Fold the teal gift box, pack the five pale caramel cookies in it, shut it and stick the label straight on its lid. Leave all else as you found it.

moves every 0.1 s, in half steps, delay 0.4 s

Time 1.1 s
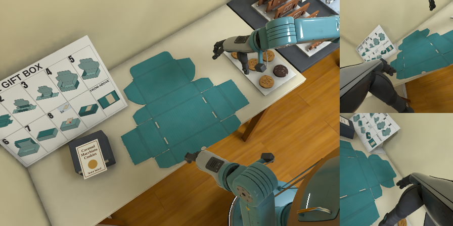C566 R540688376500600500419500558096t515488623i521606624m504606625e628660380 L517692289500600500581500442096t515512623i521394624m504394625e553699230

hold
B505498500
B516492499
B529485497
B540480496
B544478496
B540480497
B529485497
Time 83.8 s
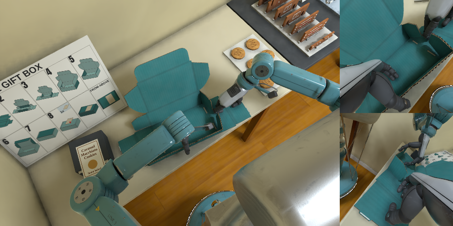C566 R540729352499600500409500459021t517521606i517571607m506544574e624687336 L498721318517592466539462416063t515495624i520418625m504416625e443674266

R521480512497498503500i499504503 Li502488500
R544478528495500512500t500499500 Li502487500m500492501
R561488540492500516500t501500499i500498498 Li502485500m500491501
R550510531493500512500 Lt499499501i502485500
R524522518496500507500i501498498 Li502484499m500491501
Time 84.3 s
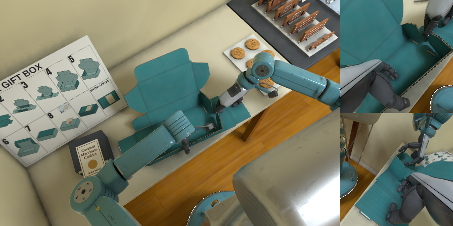C566 R541728353499600499409499458022t516522607i516574609m506544574e625686336 L498721318517592466538462416062t515493624i521418625m504416625e443674266

R508518509 L501522496i502483499m500491501
Li502482499m500491501
Lt500499500i502481499m500490501
hold
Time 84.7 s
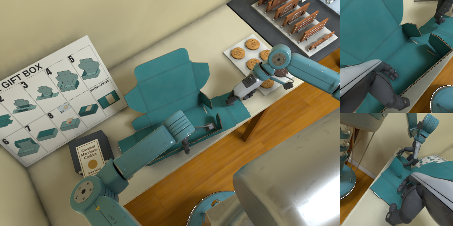C566 R551726358490599495410489458023t516521607i516574608m506544574e634683334 L498721317516592465539462416062t515493624i521417625m504415625e443674266

Li502480498
R499504502
R497506503 Lt500500499i503479497m500491501
R496510502 Li503478497m500490501
R496512502
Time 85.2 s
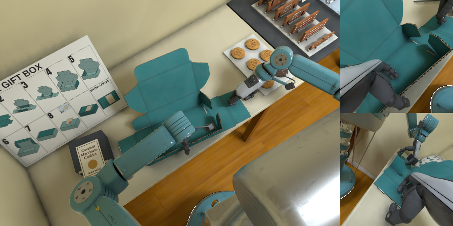C566 R552728359489599495410488458022t516521606i517573608m506544574e634683333 L498721317516592466539462416063t515493625i521416626m504413625e443674266

R493510499 Lt500501500i503477497
R487510497t501500501 Lm499491501
R482510493 Li503476496
R482506493497500503500
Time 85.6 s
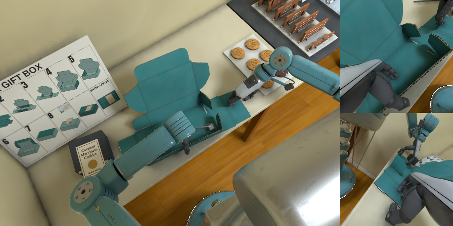C566 R552729359489599495410488458022t516521606i517573608m506544574e634684333 L498721317516592466538462416063t515493624i521416626m504413625e443674266

R488494495491500514500 Li503475496
R494478498486500527500 Lm499491502
R491464498483500533500
R485458496484500536500t501503499 Li504475495
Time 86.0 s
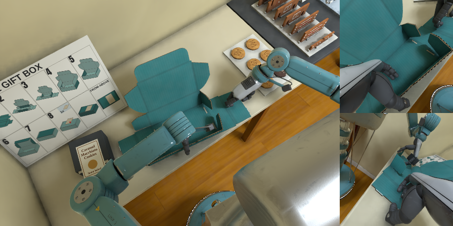C566 R549729358489599495410488458022t516521606i517573608m506544574e633684333 L498721317516593466538462416065t515494624i521415626m504412625e443674266

R475456490484500536500 Li504475495m500491501
R467458486485500531500t500505498
R476472491495498509500 Lm501491501
R499492502507498482500t501505500
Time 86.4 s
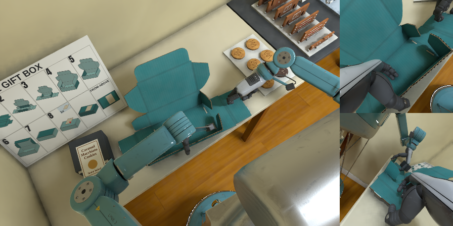C566 R548723358471595487414468461025t517518608i517573608m506544574e634686331 L498721317516593466538462416066t515494624i521414626m503413625e443674266

R524526515513500469500t501502500 Lm501491501
R541556523515500466500t500499500 Li502477496
R530566517515500466500
R512558510515500469500 Li501478496
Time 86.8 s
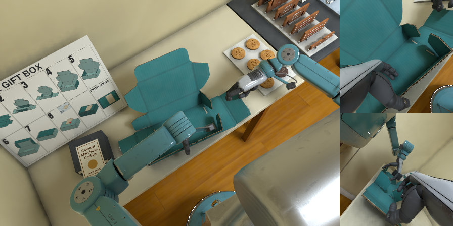C566 R544715355460590482419456462021t517522606i517573608m506544574e634687330 L498721317516593466538462416067t515494624i522412625m504412625e443674266

R501534506508500481500
hold
R500502503501500498500 Li500478496
hold
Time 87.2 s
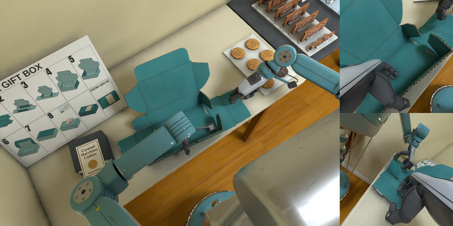C566 R552726359483598492411482459021t517522606i517573608m506544574e635684332 L498721317516593466538462416067t515494624i522412625m504412626e443674266

hold
R486506499 Li500479497m501492501
R472508493
R468508489
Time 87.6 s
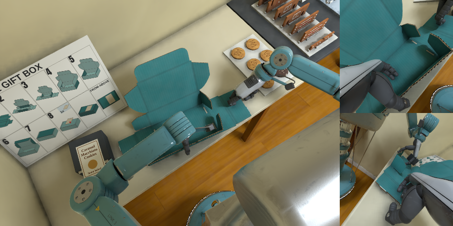C566 R552728359489599495410488458022t517522606i517573608m506544574e634684333 L498721317516593466538462416067t515494624i522412625m504412626e443674266

R469502490i499500500
R470488489 Lm501493500
R470472489t499503500
R470456486
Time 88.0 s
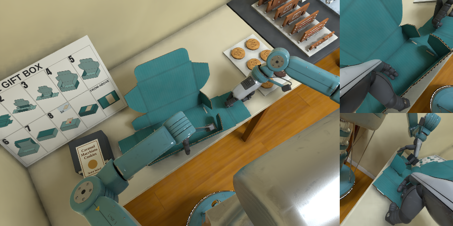C566 R549729358489599496410488458022t517521606i517572607m506544574e632685333 L499721317516593466538462415067t515494624i521412626m504412626e443674266

R466446482t499506498 Li503479496m501495500
R455444479t500507498 L500526500i503480496m501496500
R448446478t500507498 L497526503i504480496m501497500
R444448477t501506499 L497526503
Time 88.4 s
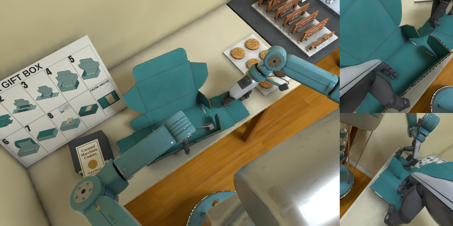C566 R546726357490599496410489458026t517517608i517573607m506544574e630685335 L498721317516593466539463416068t515494624i519412626m504410626e443674266

R441454474 L497526503i505479496
R436466473 Lm500497501
R435476472t501502500 Li506478497
R438484475t502501500 Lt500498501
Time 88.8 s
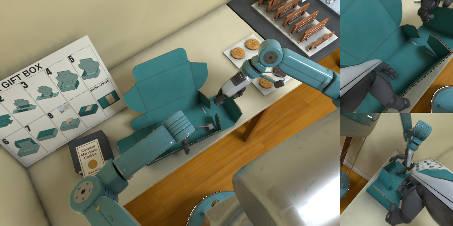C566 R537712352489599496410489458022t516522606i517573607m506544574e626683338 L498721318516593466539462416068t515495624i519413625m505411625e443674266

R443492479 Li506477497
R456496484t501500500 Lm499495501
R468498489 Lt500497500
R472506490t500499500
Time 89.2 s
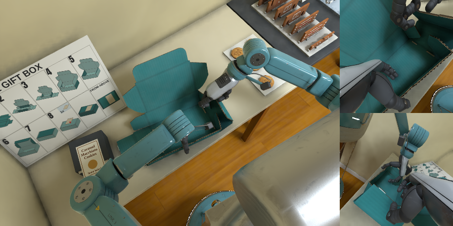C566 R523704346489599495410488458020t516524606i517573607m506544574e614683342 L498721318516593466539462416067t515495624i520414625m505413625e443674267

R472514490 Lt500496500i505478496
R475520492t500499501
R480520496t500499501 Lm499496500
R487514500
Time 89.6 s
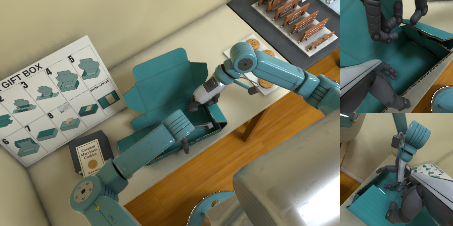C566 R514703342489599495410488458020t517523606i517573607m506544574e605684343 L498721318516593466539462416067t515495625i521413625m505412626e443673267

R494508501t499499501
Rt499499501 Li504478496
hold
Rt500499501 Lt500498500
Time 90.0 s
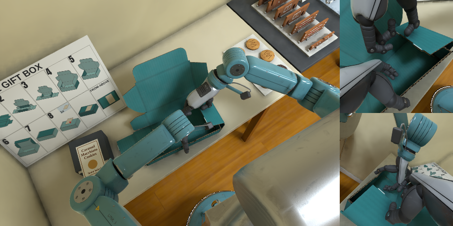C566 R510706340489599495410488458021t517522606i517573607m506544574e601685342 L498721318516593466539462416066t515493625i522413625m504412625e443674267

hold
hold
Rt500499500 Lt500499500m499497501
hold
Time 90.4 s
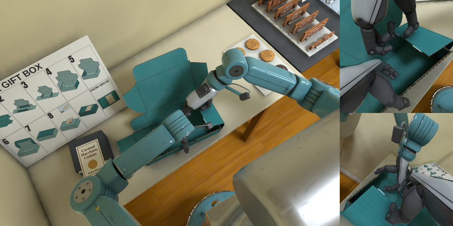C566 R509707340489599495410488458021t517522606i517573607m506544574e601686342 L498721318516593466539462416066t515493625i521413625m504412625e443674267

R514498511496500505500t498493501i499505500
R539488525494500511500t497485508i499511508 L501524498i504478497
R562478535490502518500t495482511i499509509 Lt500499500
R572470541488506524500t496486509i499507508
R574470543488512527500t497493504 Lt500500499i504478496
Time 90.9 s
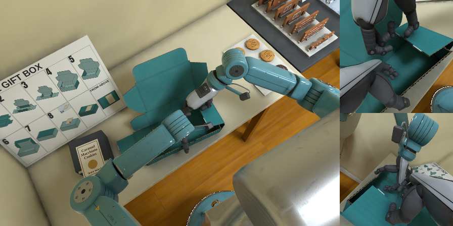C566 R510706340489599495410488458022t517521606i517573607m506544574e601686342 L498721318516593466539462416066t515493624i521413625m504412625e443674267

R568474540490518528500t498498502 Lm500498500
R562482538490522528500t502505500
R554494535491526526500t504507499
R549502532491528524500 Lt500501501
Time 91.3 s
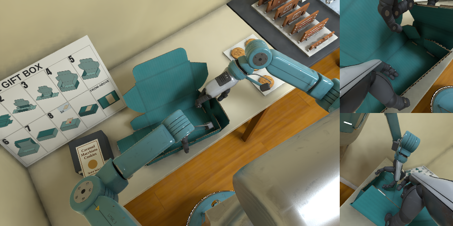C566 R521702345477597490411475461046t512503617i515584616m506544574e615686340 L498721318516593466539463416066t515493624i521413626m504412626e443673267

R543506530491528521500
R532508527483526514500
R516512521475524505500 Lt500499500i503477495
R505514519470522501500
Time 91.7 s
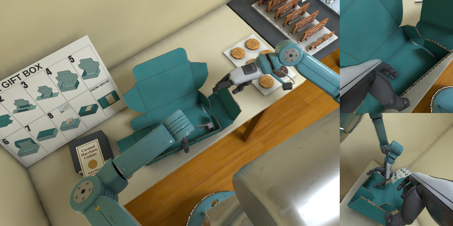C566 R535697354453588490414452481043t514507618i515585618m506544574e633686331 L498721318516593466539463416066t515493624i521413626m504412626e443674267

R502514517469520500500 Lm501499500
R502514517467520499500
R502514517467520499500 Lt500499500
R503514515469520500500
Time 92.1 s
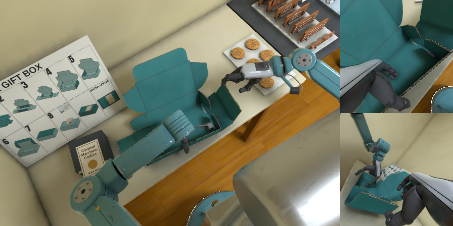C566 R541698358444582487417444505041t515508617i515585618m506544574e641688322 L498721318516593466539462416067t515494624i521413625m504412625e443674267

R504514517470520499500 L501524498
R503514518468522497500 Lt500499500
R503514515467522499500
R503514515469520500500
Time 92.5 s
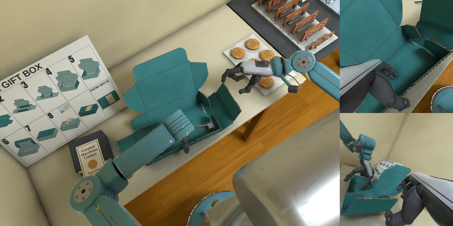C566 R541701361441577477420448530041t515508617i515585618m506544574e642688321 L498721318516593466539462416067t515494624i521413625m504412625e443674267

R503512515469520500500
R503514515467520499500 Lt500498501
R503514515469520500500
R503514515470520499500
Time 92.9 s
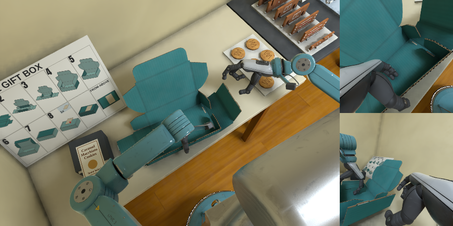C566 R542703363437571469426459554041t515508617i515585618m506544574e643688320 L498721318516593466539462416067t515494624i521413625m504412625e443674267

R503514515468522497500 Lt500498500i503477497m501499501
R503514515467522499500
R504514514469520500500
R503514515469520500500
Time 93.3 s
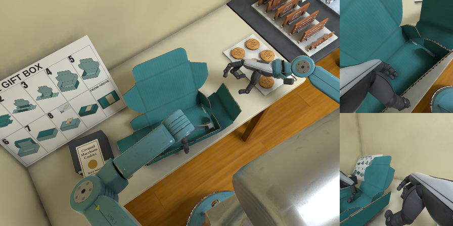C566 R543705366432563462436474572041t515508617i515585618m506544574e644688319 L498721318516593466539462416067t515494625i521413625m504412625e443674267

R503516515469520500500 Lm499500500
R503516515470520499500 Li503477495
R504514514468522497500
R504514514467522499500
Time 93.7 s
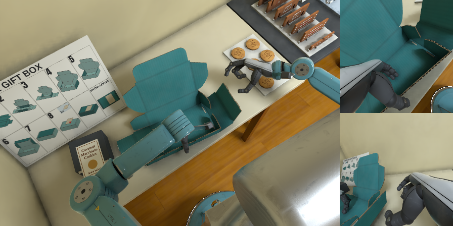C566 R544707368426554460449493585041t515508617i515585618m506544574e645687319 L498721318516593466539463416066t515493625i521413626m505412626e443673267

R504514514469520500500 Lt500499499
R504514514469520500500
R503514515467520499500
R500514513467520499500 Li504476495
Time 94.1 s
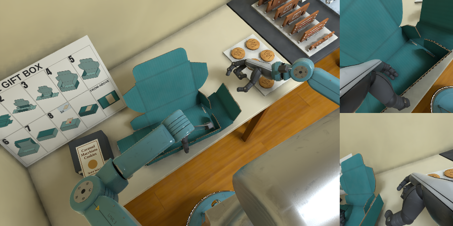C566 R544709370421546460461512591041t515508617i515585618m506544574e646687319 L498721319516593466539463416066t515493625i521413626m504412626e443674267

R497514510467520499500 Lt500500501
R479510501473514498500 Lt501501501
R446504484482504500500
R425502472486496501500
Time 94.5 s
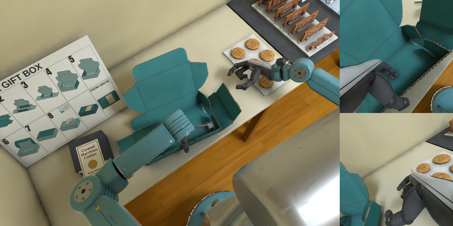C566 R545712373414535463477537590041t515508617i515585618m506544574e645687319 L498721319516593466538463416065t515493624i521413625m504413625e443674267

R422500469489494501500 Li503477496
R429500470492494501500 Lt500499500
R436502473
R444502477 Li503478497
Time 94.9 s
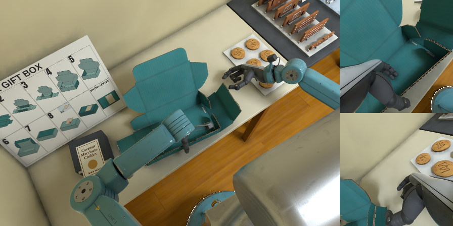C566 R537713371411528464483553583041t515508617i515585618m506544574e641690320 L498721319516593466538462416067t515494625i521412625m504412625e443674267

R445502478
R452504476t500501500
R462506474502500501500 Lm500500499
R477506471506500502500 Li503478496
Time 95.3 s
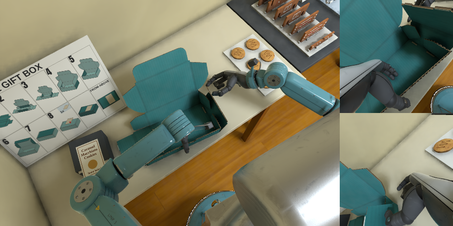C566 R523712364412526459480557580041t515508617i515585618m506544574e630695322 L498721319516593466538462416067t515494625i521412625m504413625e443674267

R497506466507498504500
R508508468509496505500 Lt499499499
R507512472512496505500t497500500i500497500 Li503478496
R503512484515496507500i500497500
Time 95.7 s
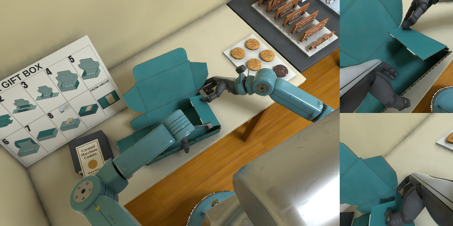C566 R514712359412526459479556580041t516509617i515585618m506544574e623699320 L498721319516593466539463416067t515494625i521412626m504413625e443673267

R499512492515494507500
R500512497513496506500t496500500i500497500 Lt500501500
Lt500501501m500500501
R501508498t495498499
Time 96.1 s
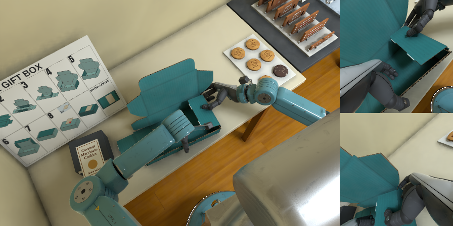C566 R515713353412526460475548584042t517509617i515587618m506544574e625700316 L498721319517593467539463416066t515493624i521412626m504413625e443674267

Ri500497500 Li503479496
hold
Rt494498500 Lt501498500
hold
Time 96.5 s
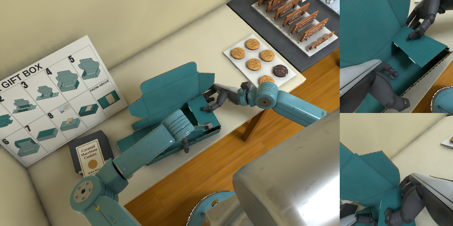C566 R515714352412525460472541587040t517510617i515586618m506544574e627701314 L498721319517593467538463416067t515494624i521412626m504412625e443674267

hold
hold
Ri500499500
R500506500501500498500t495498502i500501503
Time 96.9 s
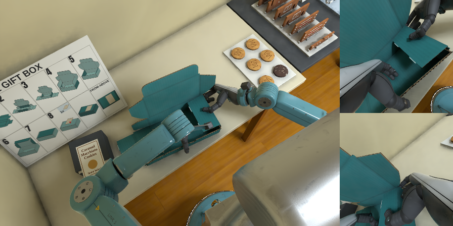C566 R515714352412525460472541587041t516509617i515584618m506544574e627701314 L498721319517593466538463416068t515495624i521412625m504413625e443674267

R502506494504502498500t495493507i501505508
R503504490508506499500t493490507i501510508 Lt500498500
R503504487508506499500t495494504i501508505 Lm500500499
R502504488508506499500t497498500i500503500e505506481 Li503479497
